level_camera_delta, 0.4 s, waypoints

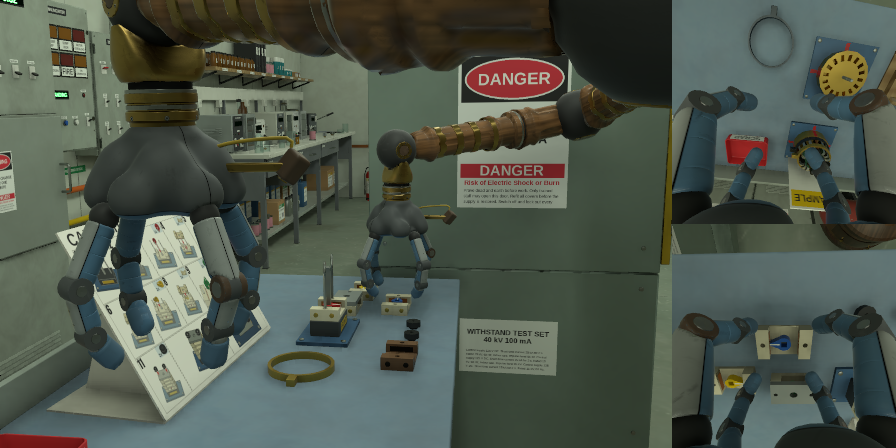R 122 377 1450, 0 100 0, -84 0 -55, 99, tips 0 -59 179, 62 0 179, 0 60 179, -63 0 179. L -145 195 599, 0 100 0, 68 0 -73, 99, tips 0 59 179, 60 0 179, 0 -59 179, -59 0 179. Camera 1274, 0 17 99, 100 2 0

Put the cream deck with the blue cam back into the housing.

R500504500500500500499t500500500i498500500m500500500r503500500 L500500500500500500501t500500500i500500500m500500500r500500500
